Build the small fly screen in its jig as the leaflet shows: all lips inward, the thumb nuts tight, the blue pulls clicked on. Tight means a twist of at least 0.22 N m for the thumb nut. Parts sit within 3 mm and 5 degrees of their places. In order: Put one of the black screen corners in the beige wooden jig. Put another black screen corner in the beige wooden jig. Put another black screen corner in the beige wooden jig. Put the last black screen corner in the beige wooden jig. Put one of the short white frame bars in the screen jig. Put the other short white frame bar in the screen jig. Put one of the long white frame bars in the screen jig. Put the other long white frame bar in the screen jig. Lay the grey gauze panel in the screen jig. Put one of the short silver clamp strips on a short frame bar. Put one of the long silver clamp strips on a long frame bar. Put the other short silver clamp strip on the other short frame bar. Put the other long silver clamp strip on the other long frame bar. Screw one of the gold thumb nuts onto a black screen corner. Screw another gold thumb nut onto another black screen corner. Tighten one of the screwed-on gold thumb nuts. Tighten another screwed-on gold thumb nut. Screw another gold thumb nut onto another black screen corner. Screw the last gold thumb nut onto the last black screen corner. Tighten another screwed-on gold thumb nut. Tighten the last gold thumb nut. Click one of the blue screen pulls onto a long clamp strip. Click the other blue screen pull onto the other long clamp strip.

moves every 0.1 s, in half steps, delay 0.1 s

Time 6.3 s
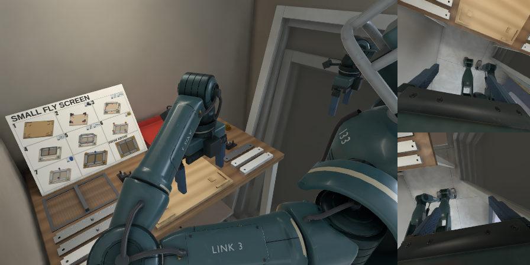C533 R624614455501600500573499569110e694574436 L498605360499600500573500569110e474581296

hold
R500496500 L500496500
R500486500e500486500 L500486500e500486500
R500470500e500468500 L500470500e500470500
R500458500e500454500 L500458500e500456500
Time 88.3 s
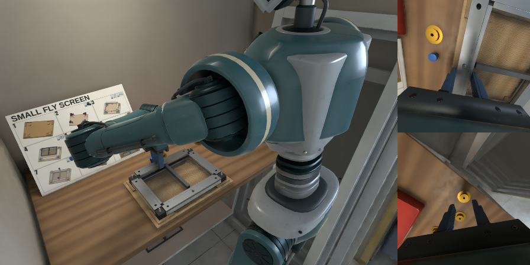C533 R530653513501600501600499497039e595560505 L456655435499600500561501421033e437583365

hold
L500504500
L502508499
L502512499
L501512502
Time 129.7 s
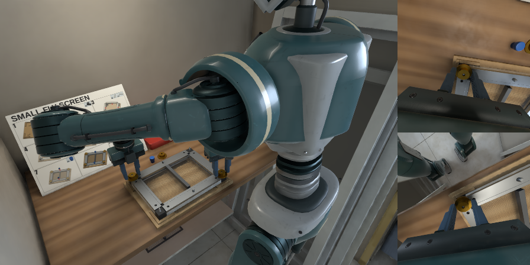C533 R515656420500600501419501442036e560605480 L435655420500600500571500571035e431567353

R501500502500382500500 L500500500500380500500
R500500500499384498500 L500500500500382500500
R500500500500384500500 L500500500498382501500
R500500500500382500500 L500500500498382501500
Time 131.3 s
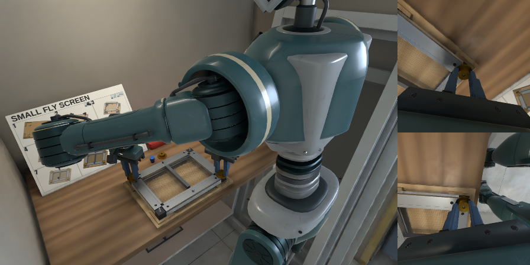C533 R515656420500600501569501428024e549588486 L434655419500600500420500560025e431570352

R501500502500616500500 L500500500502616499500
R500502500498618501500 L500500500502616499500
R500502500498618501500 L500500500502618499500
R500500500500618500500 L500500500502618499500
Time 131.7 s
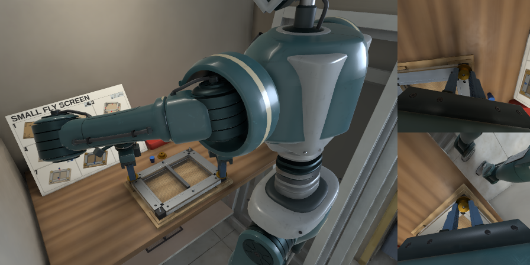C533 R515656420500600501494501400024e555598483 L435655420500600499489501599025e431568353

R498500501500620500500 L500500500502620499500
R498500501500612500500 L500500500501612502490e499488508
R501500502500574500500 L500500500501572502500
L500500500500530500500
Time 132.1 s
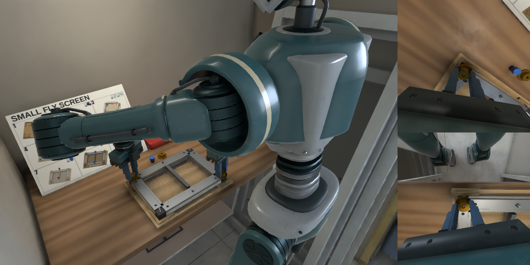C533 R515656420500600501426501433025e561606479 L435655420500600500563500578024e431566354

R500502500
hold
hold
R500502500500500500500
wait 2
R500502500500500500515
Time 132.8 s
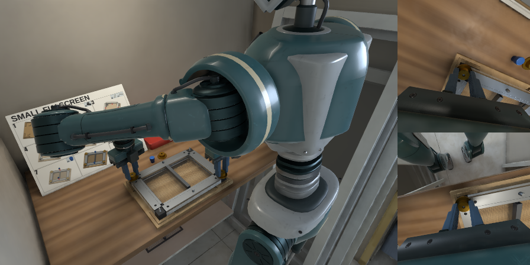C533 R515656420500600501421501438024e561606479 L435655420500600500566500575024e431566354

R500502500500500500511
hold
hold
R500498500500474500500
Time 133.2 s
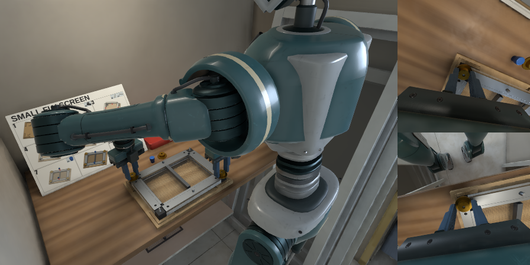C533 R515657421500600501421501438035e561606479 L435655420500600500566500575024e431566354

R500494500500426500500
R499492498500390500500
R500496500500380500500
R500500500500378500500
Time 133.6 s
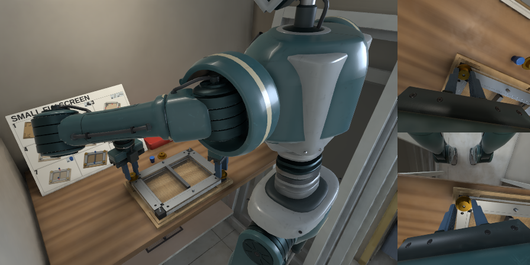C533 R515656420500600502466501406035e556598483 L435655420500600500566500575024e431566354

R500500500500378500500e465446517
R500500500499376498500
R500504500499378498500
R500506500500404500482
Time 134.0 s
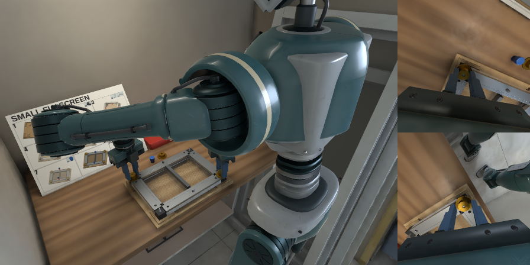C533 R515656421500600501551501414035e549588486 L435655420500600500566500575024e431566354

R500502500500450500500
hold
hold
R500500500500520500500
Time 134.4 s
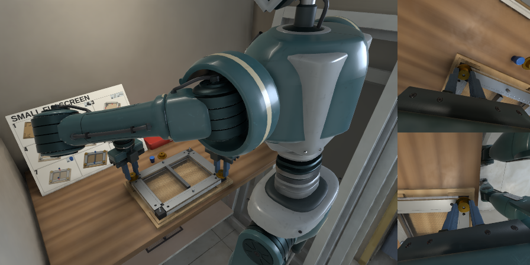C533 R515656420500600501576501435025e547586486 L435655420500600500566500575024e431566354

R500500500500554500500
R498500501500582500490
R498500501500592500500
R498500501500590500500
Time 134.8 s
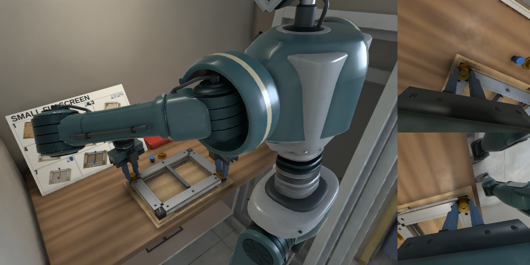C533 R515656420500600501537501407025e551592485 L435655420500600500566500575024e431566354

R498500501500592500490
R500500503500574500490
R500500503500540500500
hold
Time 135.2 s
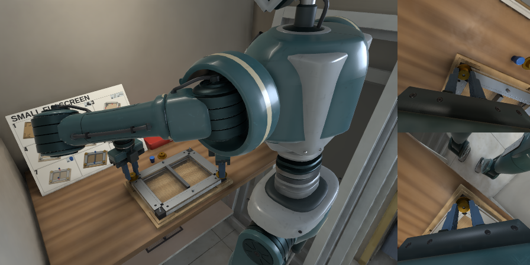C533 R515656420500600501490501400025e555597483 L435655420500600500566500575024e431566354

hold
hold
hold
R498500501500542500500
R498500501500586500500
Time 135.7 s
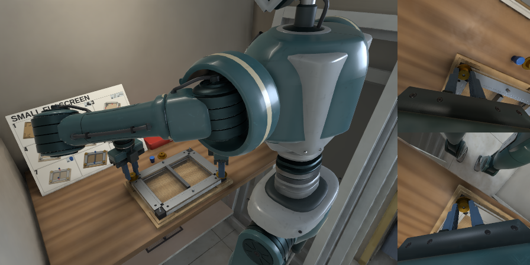C533 R515656420500600501485501401024e556598483 L435655420500600500566500575024e431566354

R501500502500606500500
R501500502500604500500
R501500502500570500500e516522488
R500500500500530500500
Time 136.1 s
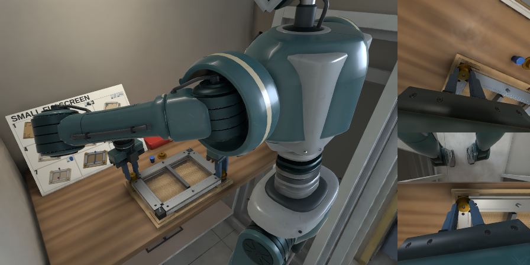C533 R515656420500600501425501433026e561606479 L435655420500600500567500575024e431566354

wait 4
R502500499
hold
hold
R502500496500500500514
R502500496500500500511
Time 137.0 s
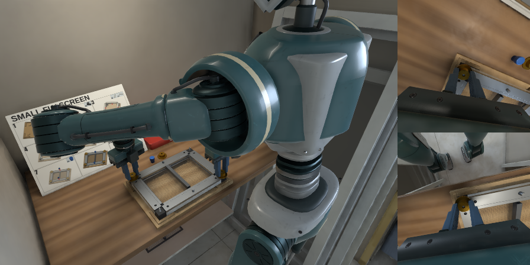C533 R515656421500600501421501438024e561606479 L435655420500600500567500575024e431566354

R502500499
hold
R498498501500474500500
R500496500500426500500
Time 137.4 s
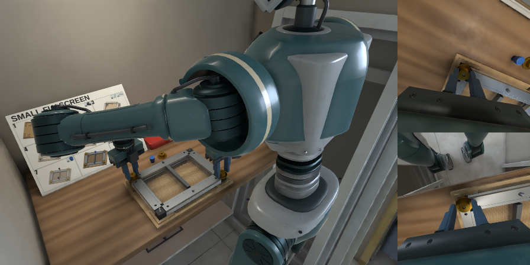C533 R515656420500600501422501437035e561605480 L435655420500600500567500575024e431566354

R500496500500392500500
R500498500500380500500
R498498501500378500500
R498498501500376500500
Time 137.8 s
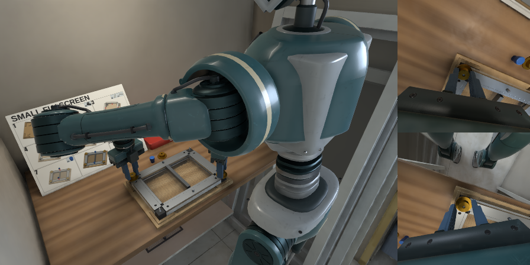C533 R515656420500600501498501400035e554596484 L435655420500600500567500575024e431566354

R500500500500378500500
R500504500500378500500
R500506500500404500482
R500504500500450500500e484476502
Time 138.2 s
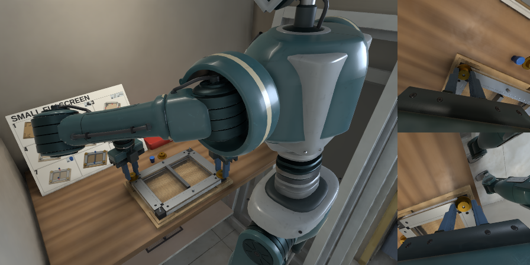C533 R515656420499600501567501426035e548587486 L435655420500600500567500575024e431566354

hold
hold
R500500500499520498500
R500500500499554498500
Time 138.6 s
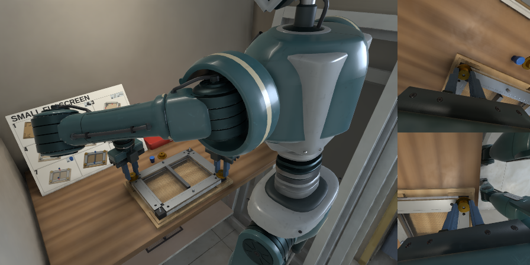C533 R515656420499600501575501434025e548586486 L435655420500600500567500575024e431566354

R500500500500582500490
R500500500500590500500
R500500500500590500500
R500500500500592500490
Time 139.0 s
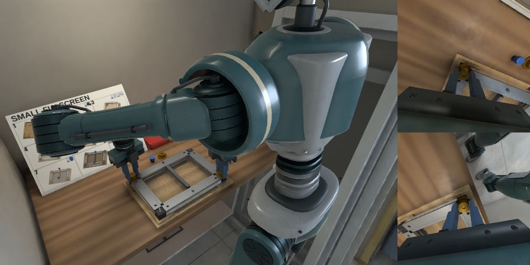C533 R515656420500600501530501405026e552593485 L435655420500600500567500575024e431566354

R500500500500574500490
R500500500500540500500
hold
hold
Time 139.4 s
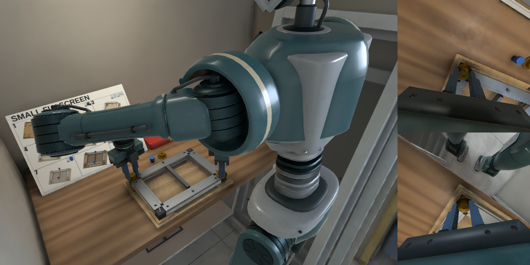C533 R515656420500600501488501401025e555597483 L435655420500600500567500575024e431566354

hold
hold
R500500500500544500500
R500500500500588500500
R500500500500608500500
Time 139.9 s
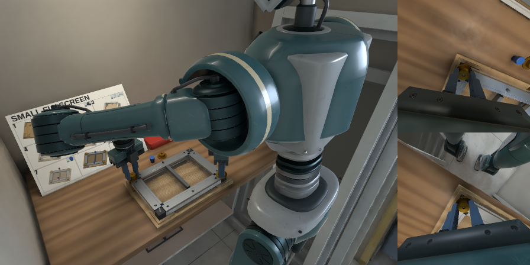C533 R515656420500600501469501405025e557600482 L435655420500600500567500575024e431566354

R500500500500604500500
R498500501498568501500
R500500500498528501500
R500500500500506500500
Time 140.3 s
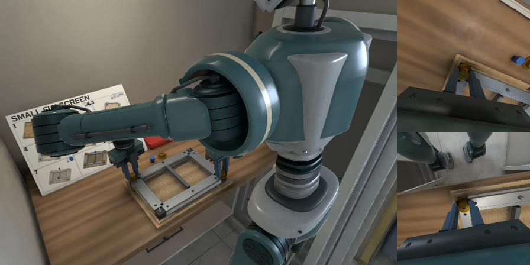C533 R515656420500600501422501437025e561606479 L435655420500600500567500575024e431566354

hold
hold
R500500500500500500514
R500500500500500500511
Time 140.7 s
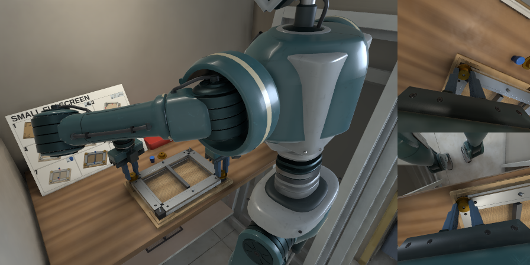C533 R515656420500600501421500438026e561606479 L435655420500600500567500574024e431566354

hold
hold
R500500500500492500500
R500498500500454500500
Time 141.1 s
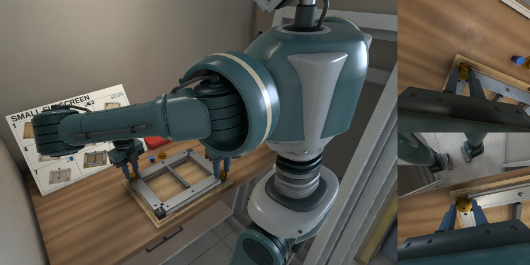C533 R515656420500600501423500437035e561606479 L435655420500600500567500574024e431566354

R500496500500412500500
R500496500500390500500
R500498500500386500500e465450523
R500498500500386500500
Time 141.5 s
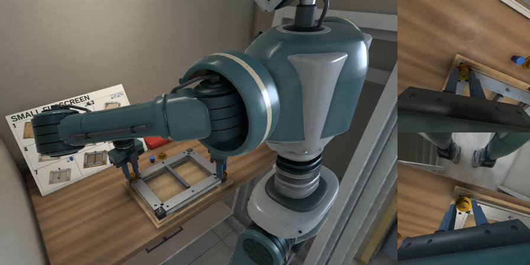C533 R515656420500600501482501402035e555597483 L435655420500600500567500574024e431566354

R500498500500386500500
R500500500500386500500
R500500500502386499500
R498500501502386499500
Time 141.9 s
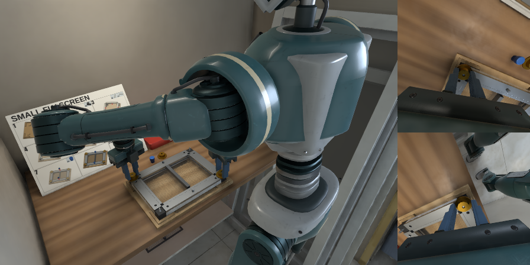C533 R515656420500600502568502427035e549588486 L435655420500600500567500574024e431566354

R498500501500386500500
R500500500499386498500
R500498500499386498500
R500498500500386500500e470450496
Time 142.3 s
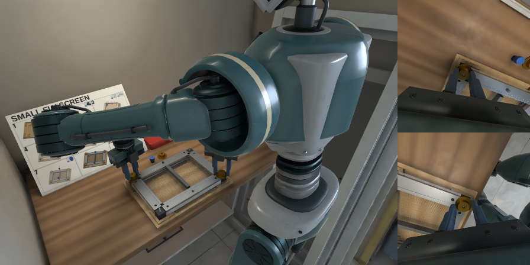C533 R515656420500600502599500490035e543579486 L435655420500600500567500574024e431566354

R500500500500386500500
R500500500500386500500
R500500500500386500500
R500500500500386500500
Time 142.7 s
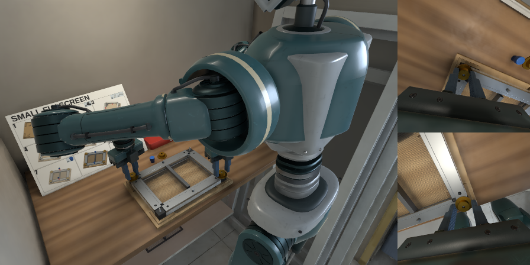C533 R515656420499600501575500566035e537569485 L435655420500600500567500574024e431566354

R500500500502384499500
R500502500502386499500
R500504500500394500482
R500504500499432498500
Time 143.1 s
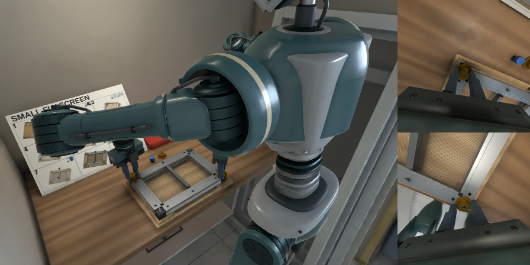C533 R515656420499600501505499600035e533561481 L435655420500600500567500574024e431566354

R500502500500472500500
hold
R500500500500506500500
R500500500500536500500
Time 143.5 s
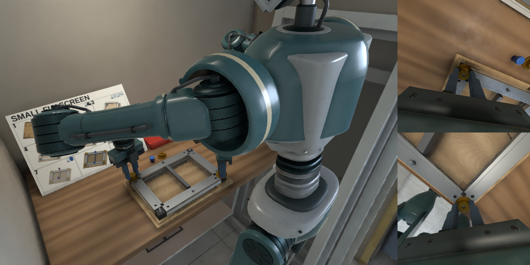C533 R515656420499600501494499600025e532561481 L435655420500600500567500574024e431566354

R500500500500570500490
R500500500500588500500
R500502500500590500500
R498502501500592500500e518530512
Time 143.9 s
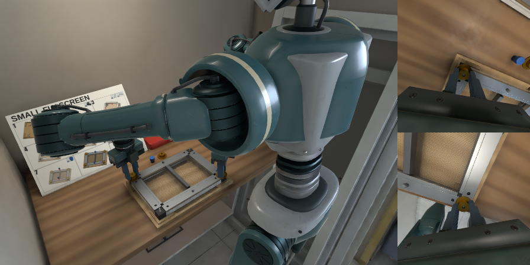C533 R515656420499600502546499589026e535567483 L435655420500600500567500574024e431566354

R501502502500590500490
R501500502500560500490
hold
hold
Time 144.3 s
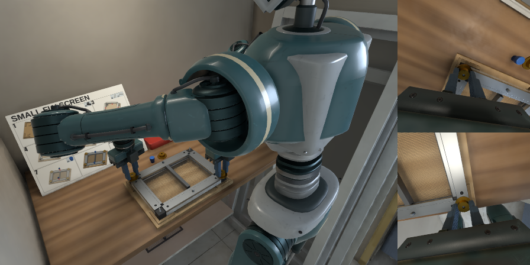C533 R515656420499600502578499562025e538571484 L435655420500600500567500574024e431566354

R500500500500500500500
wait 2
R500500500500544500500
R500500500500588500500
R500500500498608501500
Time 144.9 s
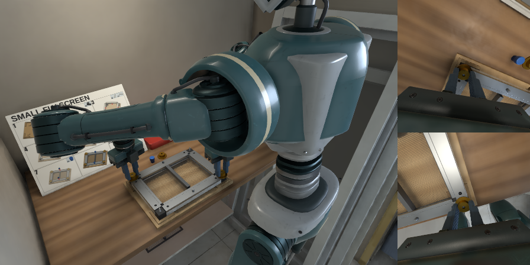C533 R515656420500600502593500537025e540574485 L435655420500600500567500574024e431566354

R501502502500604500500
R501502502500568500500
R500502500500528500500
hold
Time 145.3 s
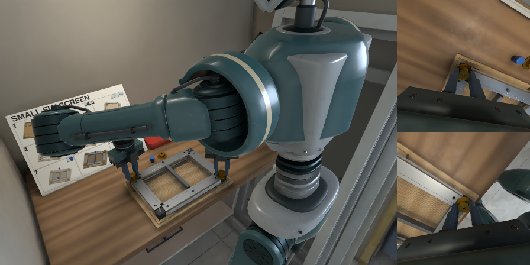C533 R515656421500600501599501488025e543579486 L435655420500600500567500574024e431566354

hold
R502500499500544500500
R502500499500586500500
R502500499500606500500
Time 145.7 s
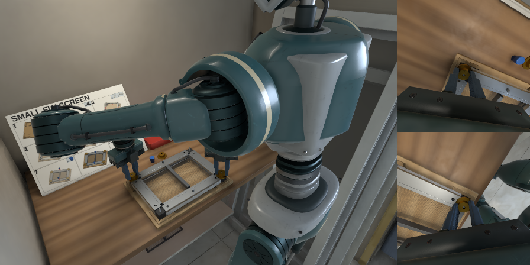C533 R515656420500600501592501461025e546583486 L435655420500600500567500574024e431566354

R500502500500604500500
R500502500500570500500
R500502500500530500500
hold
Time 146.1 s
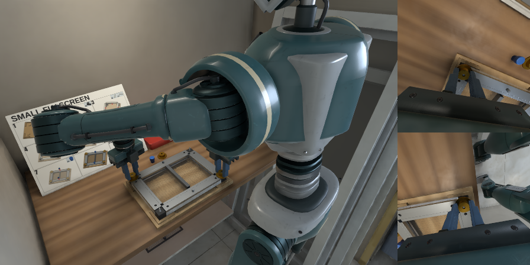C533 R515656420500600501562501421025e549589485 L435655420500600500567500574024e431566354

hold
R500500500500542500500
R500500500500586500500
R499500498500608500500e526538492
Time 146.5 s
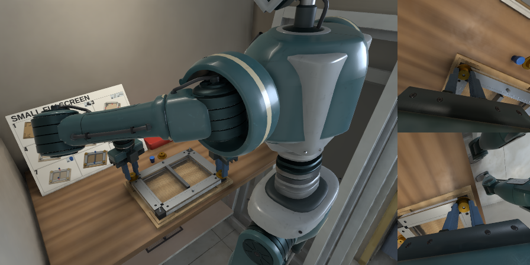C533 R515656420500600502529502404026e551592485 L435655420500600500567500574024e431566354

R500500500497604500500
R500502500498570501500
hold
R498502501500506500500
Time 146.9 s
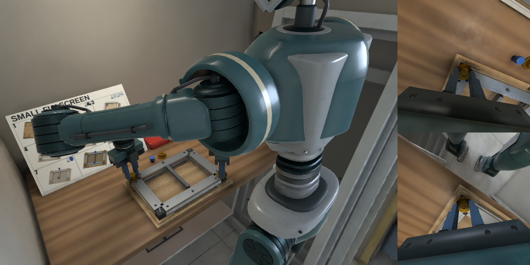C533 R515656420499600501489501401025e555597483 L435655420500600500567500574024e431566354

hold
R500502500500508500500
R500500500500544500500
R500500500500582500500
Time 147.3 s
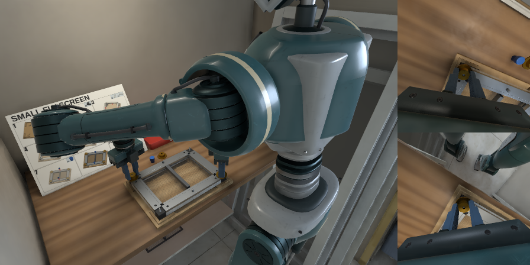C533 R515656420500600501469501405024e556599483 L435655420500600500567500574024e431566354

R500502500500604500500
R498502501500604500500
R500502500500570500500
hold
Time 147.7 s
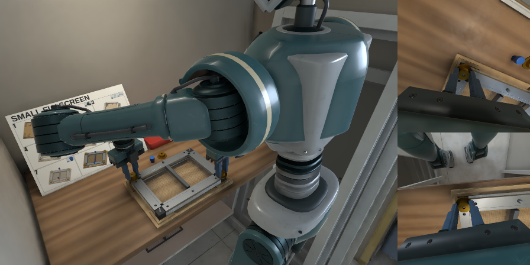C533 R515656420500600501423501436025e561606479 L435655420500600500567500574024e431566354

hold
hold
R501500502500500500514
R501500502500500500511
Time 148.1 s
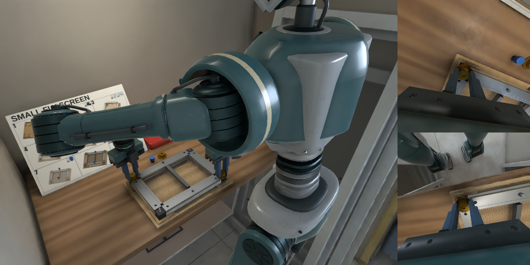C533 R515656420500600501422501438029e561606479 L435655420500600500567500574024e431566354

R500500500
hold
R499498498500476500500
R500496500500432500500
